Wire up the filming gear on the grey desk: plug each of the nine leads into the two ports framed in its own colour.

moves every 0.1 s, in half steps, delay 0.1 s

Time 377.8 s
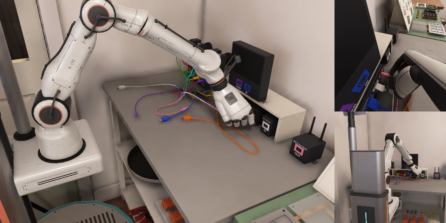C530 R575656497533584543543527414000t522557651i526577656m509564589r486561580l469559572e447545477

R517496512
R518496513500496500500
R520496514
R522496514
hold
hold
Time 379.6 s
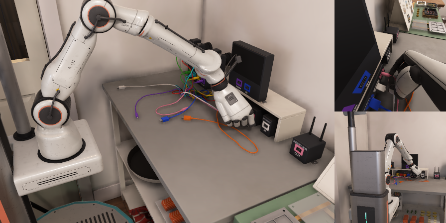C530 R575657497533584544542528414000t521558651i526577655m509564589r486561580l469559572e447546477

R499498502
R498498499
hold
R499498502
hold
hold
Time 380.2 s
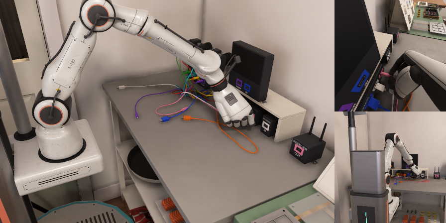C530 R575656497532584544544528415000t522557652i526577656m509564589r486561580l469559572e446545476

Rt506522488i505476484m500500502r500500501l500500501
Rt504508496i502491493m500501505r500498506l501499502
Rt502491502i499508499m500499512r500496512l501498507
Rt502485504i498514501m500498513r500498507l501497510
Rt502483504i498515501
Rt500489502m500499505r500500503l501499505
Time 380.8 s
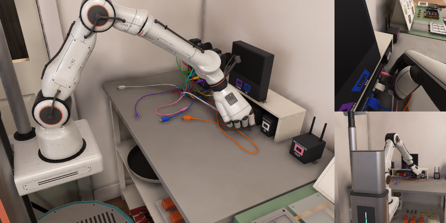C530 R575657497532584544544527415001t524551653i526583655m509562600r486558589l469557579e446545476

Rt500497500i500503500m500500503r500499504l500500502
Ri500499500r500499504l501499502
R496498498
R495498498t500501500r500500501
R491496496
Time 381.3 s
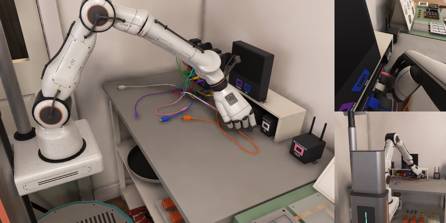C530 R574656497532584544545527415014t525541655i525592656m509562605r486557593l470555585e446545476

R485494493
R482486492500498500500
R483474490501496503500
R479466488500490504500
R474462488498480505500
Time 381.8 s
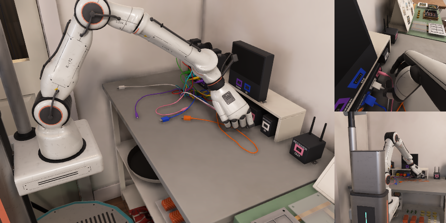C530 R571654496531584545546528415014t525542655i525592656m509562605r486557594l470555585e442543475

R474462490497468507500
R476468494496460509500
R480478495496454509500
R483480499496450509500
R482480501497450507500
